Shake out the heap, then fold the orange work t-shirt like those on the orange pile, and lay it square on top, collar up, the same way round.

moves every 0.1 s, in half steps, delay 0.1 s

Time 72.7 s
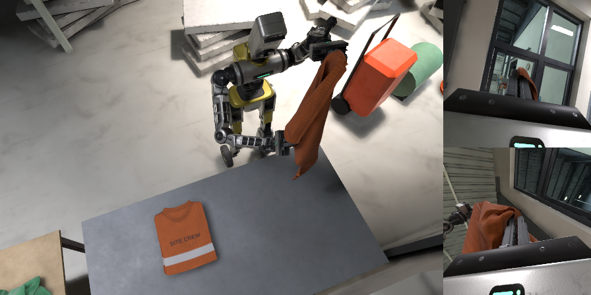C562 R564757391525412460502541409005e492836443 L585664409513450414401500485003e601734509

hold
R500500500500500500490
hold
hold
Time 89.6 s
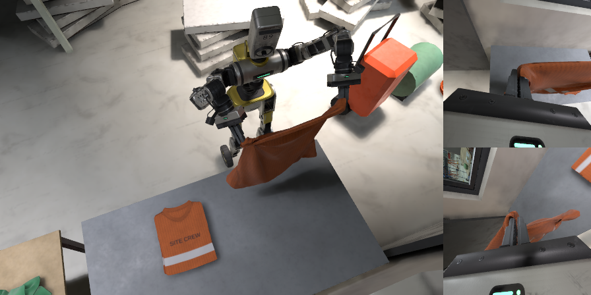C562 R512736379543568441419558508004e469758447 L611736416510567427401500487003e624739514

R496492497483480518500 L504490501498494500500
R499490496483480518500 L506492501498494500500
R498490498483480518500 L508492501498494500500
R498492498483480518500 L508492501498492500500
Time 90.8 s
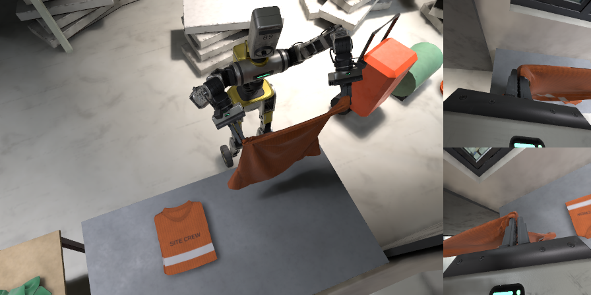C562 R512732378545564438411532469004e469757448 L613732416516565426402500478003e621738514

hold
hold
hold
hold
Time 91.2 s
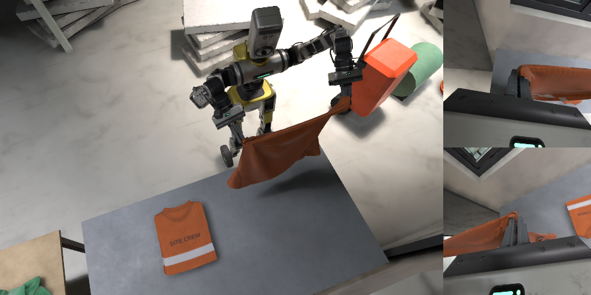C562 R512732378545564438411532469004e469757448 L613732416516565426402500478003e621738514

hold
hold
hold
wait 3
R528470419481520463500 L530468422463498490500
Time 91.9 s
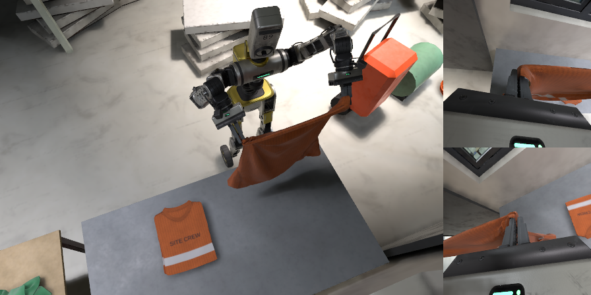C562 R512732378545564438411532469004e469757448 L613732416516565426402500478003e621738514

R553440350464536430500 L555440350430498483500
R540458379472526445500 L544458379445500486500
R513486453487512478500 L516486458
R484496526e454524497 L489496531492500499500
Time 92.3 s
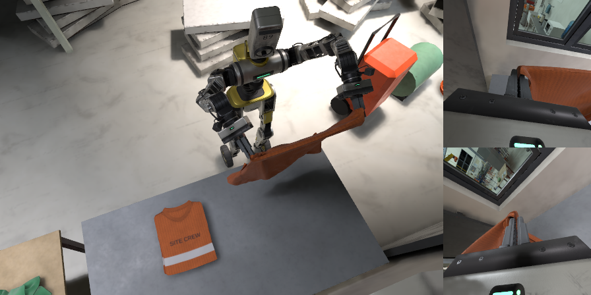C562 R520725356550536422421556476004e476760444 L621725394521536409402500478003e621742506

R470508562499502496500 L476506565
R469522570 L475518573e535478576
R474526569 L475526571e527482575
R473524573 L475524573
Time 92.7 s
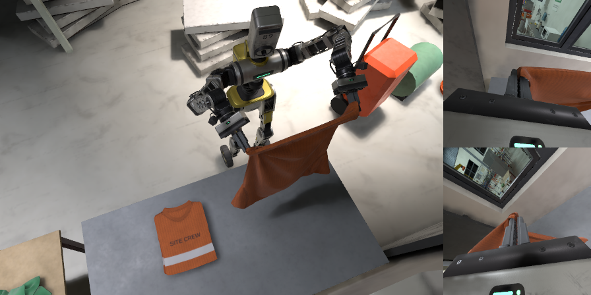C562 R515727369550534420422557475004e459768445 L616727407521533408402500478003e628738521

R470522576 L475522575e530500555
R471520574 L475522575e538510544
R474518563 L478520564e534514531
R485512534 L488512537e520510515
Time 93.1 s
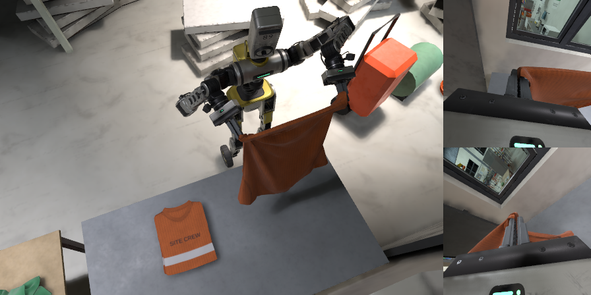C562 R509731385550534420422557475004e447774449 L610732422520533408402500478003e635739531

R498504500 L500502502
R512492461 L514492464
R522484436 L526484437
R525480429500502500500 L529480427
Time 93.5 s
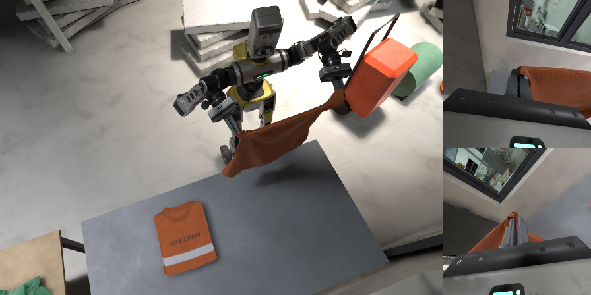C562 R510731382551535421422558475004e452772447 L611731420520534408402500478003e634740526

R525480429 L529478429
R525478429 L528478431
R523478429 L529478429
R525478427 L529478427
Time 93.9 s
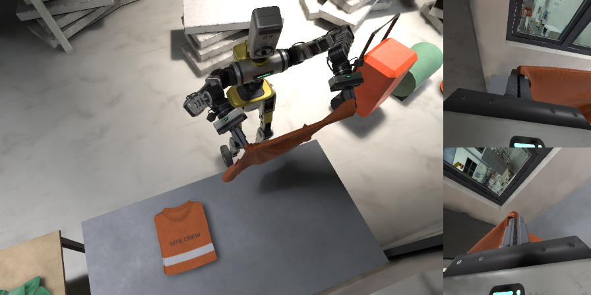C562 R516727366550535421422557476004e466765444 L617726405520534408402500478003e628742513

R519482442 L523484441
R508490471 L512492472
R493496509 L499498510
R479502547e437526501 L483504548
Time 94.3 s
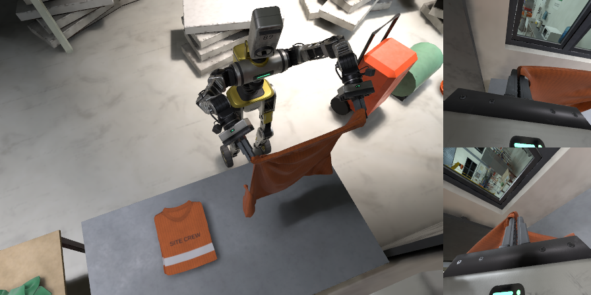C562 R520724357550535421422557476004e475761444 L621724395520534408402500478003e623744506

R469510570 L475510571
R468514578 L472512579e534482572
R470516578 L474516577e526484569
R474514565 L478514564
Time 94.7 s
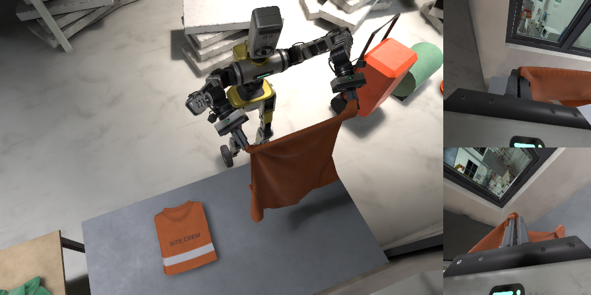C562 R515726369550534420422557476004e462766445 L616726407520533408402500478003e629741517

R485506536 L488508537
hold
hold
hold
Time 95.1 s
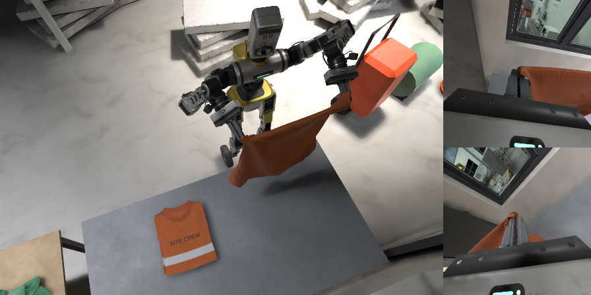C562 R512728378550535421422557476004e455769447 L613728416520534408402500478003e632740524

hold
hold
hold
hold
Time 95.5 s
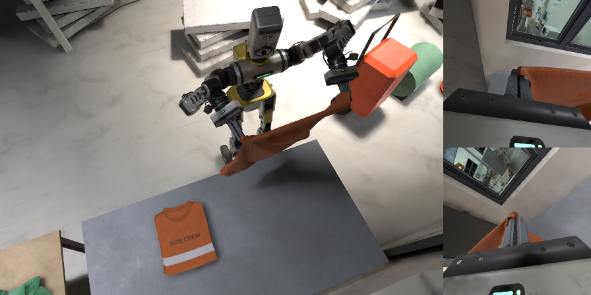C562 R512727378550535421422557476004e455769447 L613728416520534408402500478003e632740524

hold
R498500502
hold
hold
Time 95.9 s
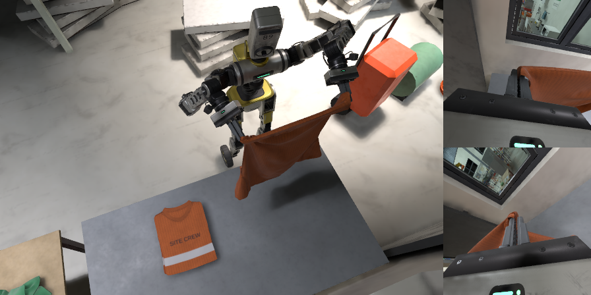C562 R512728378550535421422557476004e455769447 L613728416520534408402500478003e632740524

hold
hold
hold
hold
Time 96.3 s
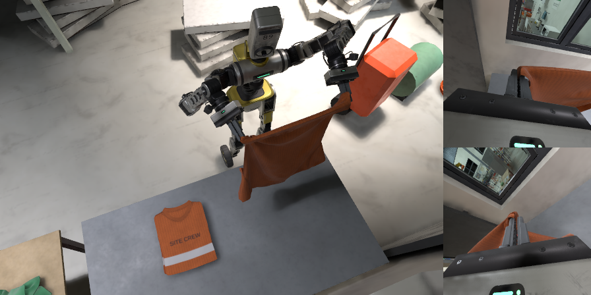C562 R512728378550535421422557476004e455769447 L613728416520534408402500478003e632740524

hold
hold
hold
hold
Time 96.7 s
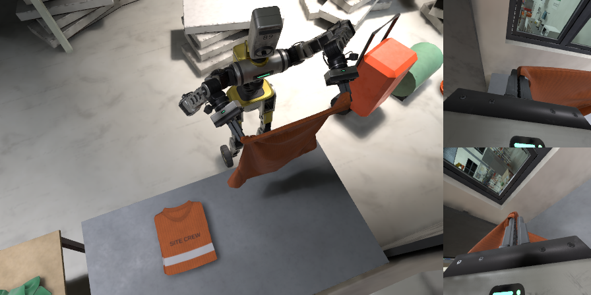C562 R512728378550535421422557476004e455769447 L613728416520534408402500478003e632740524

hold
hold
hold
hold
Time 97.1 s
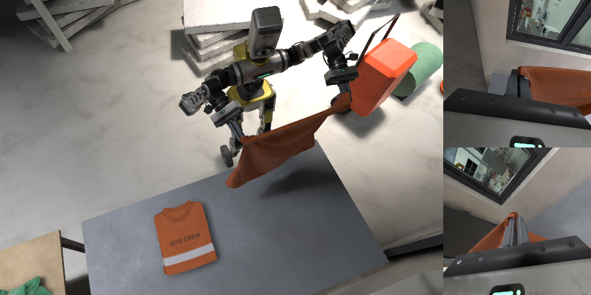C562 R512728378550535421422557476004e455769447 L613728416520534408402500478003e632740524

hold
hold
hold
hold
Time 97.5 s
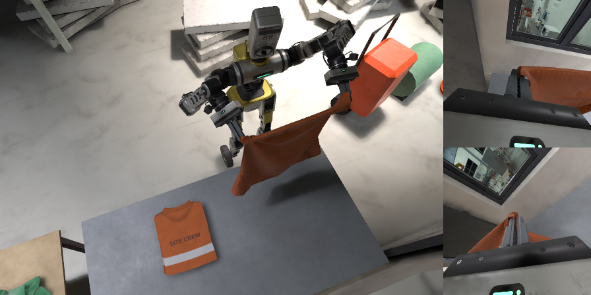C562 R512728378550535421422557476004e455769447 L613728416520534408402500478003e632740524

hold
hold
hold
hold
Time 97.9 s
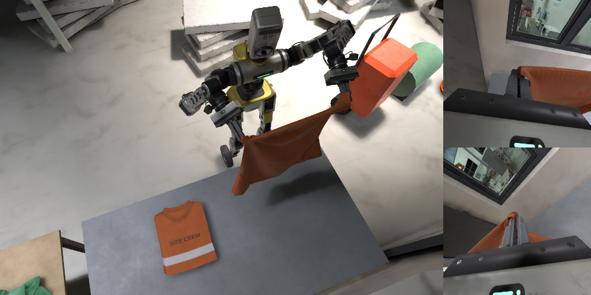C562 R512728378550535421422557476004e455769447 L613728416520534408402500478003e632740524

hold
hold
hold
hold
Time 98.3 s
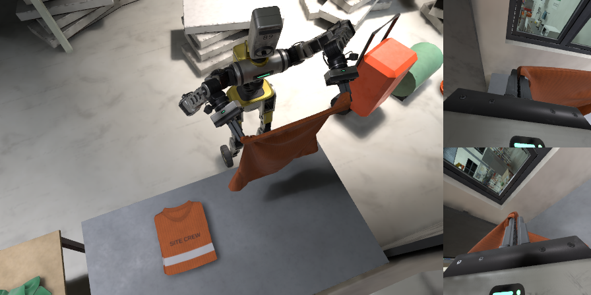C562 R512728378550535421422557476004e455769447 L613728416520534408402500478003e632740524

hold
hold
hold
hold
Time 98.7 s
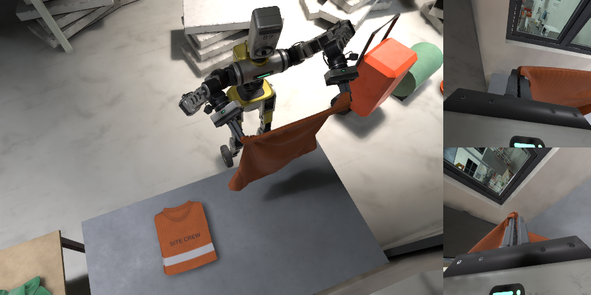C562 R512728378550535421422557476004e455769447 L613728416520534408402500478003e632740524

hold
hold
hold
hold
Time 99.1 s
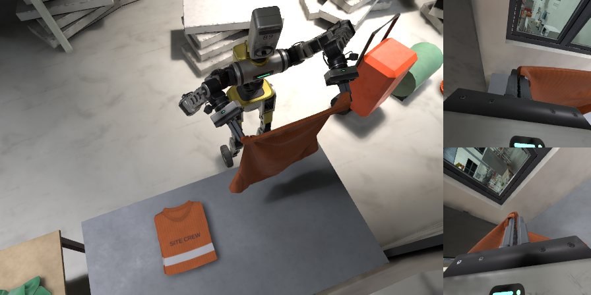C562 R512728378550535421422557476004e455769447 L613728416520534408402500478003e632740524

hold
hold
hold
hold
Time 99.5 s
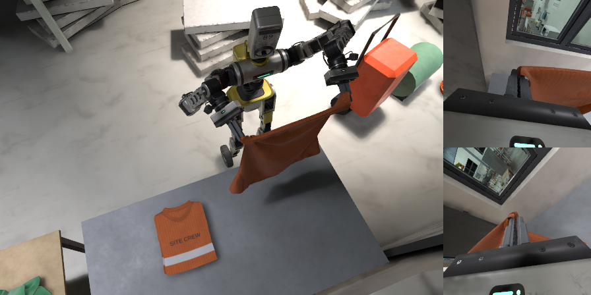C562 R512728378550535421422557476004e455769447 L613728416520534408402500478003e632740524

hold
hold
hold
hold
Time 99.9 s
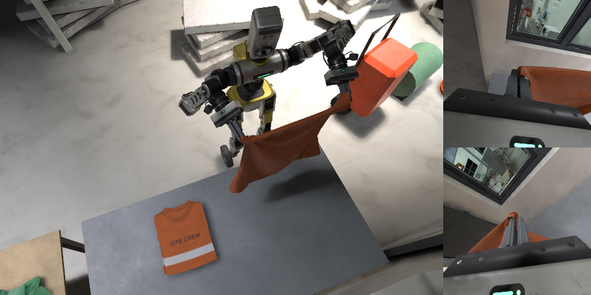C562 R512728378550535421422557476004e455769447 L613728416520534408402500478003e632740524

hold
hold
hold
hold
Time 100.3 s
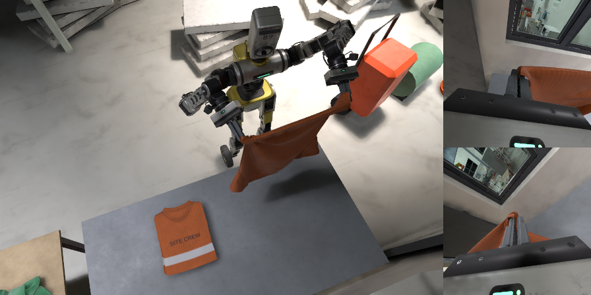C562 R512728378550535421422557476004e455769447 L613728416520534408402500478003e632740524

hold
hold
hold
hold
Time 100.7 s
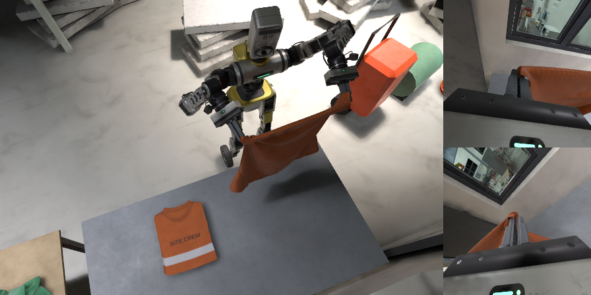C562 R512728378550535421422557476004e455769447 L613728416520534408402500478003e632740524

hold
hold
hold
hold
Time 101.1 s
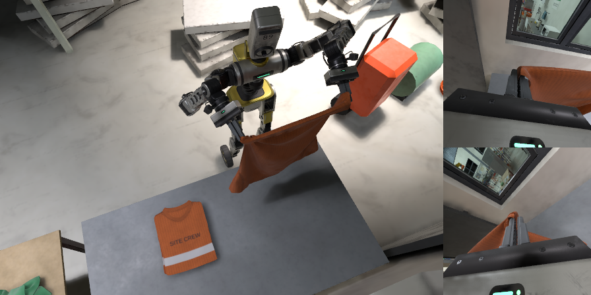C562 R512728378550535421422557476004e455769447 L613728416520534408402500478003e632740524

hold
hold
hold
hold
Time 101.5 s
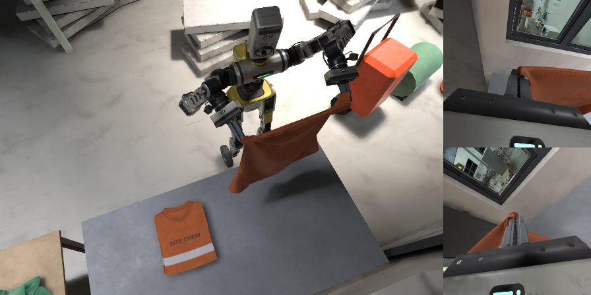C562 R512728378550535421422557476004e455769447 L613728416520534408402500478003e632740524

hold
hold
hold
hold
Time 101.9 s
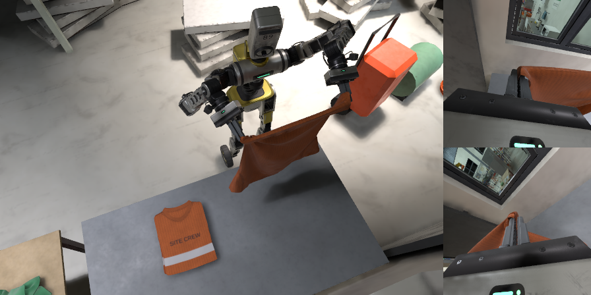C562 R512728378550535421422557476004e455769447 L613728416520534408402500478003e632740524

hold
hold
B500500493
B500500481
R494500501 B500500467
